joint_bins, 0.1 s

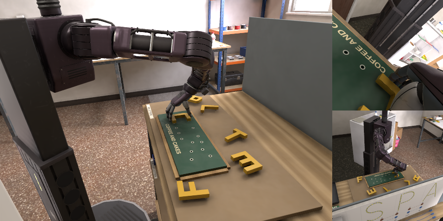R joints 82 58 -115 92 121 -73 -122, 361 -256 897, 0 0 -100, -79 61 0, 76, tips 12 -7 104, 18 82 105, 3 82 105, -10 82 102, -23 76 91. Torso joints 747. Base. Camera -273 -765 1341, 66 61 -45, 65 -75 -7

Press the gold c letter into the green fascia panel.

128 128 128 128 128 128 128 194 128 128 128 128 128 128 128 128 128 128 128 128 128 128 128 128 128 128 128
